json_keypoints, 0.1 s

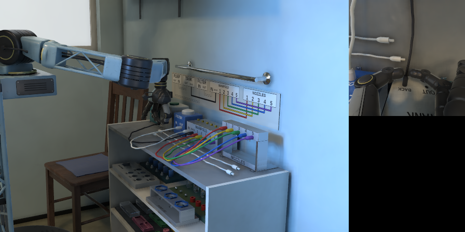R 700 -18 40, 0 0 -100, -1 100 0, 10, tips 0 -18 158, 30 123 158, 0 16 160, -30 124 158. Camera -270 -1702 491, 52 83 -21, 85 -53 0
{"arm": {"points": [699.8, -17.8, 160.0, 700.2, -33.3, 40.0, 699.7, -3.1, 39.9], "thumb": [0.0, -18.0, 157.7], "index": [30.3, 123.4, 158.1], "middle": [0.0, 15.5, 160.0], "ring": [-30.3, 123.9, 157.8]}}

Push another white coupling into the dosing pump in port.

{"arm": {"points": [699.9, -17.7, 160.1, 700.4, -35.6, 40.2, 699.9, -0.7, 40.0], "thumb": [0.0, -19.5, 157.7], "index": [30.3, 124.2, 157.4], "middle": [0.0, 18.4, 160.4], "ring": [-30.3, 124.6, 157.0]}}
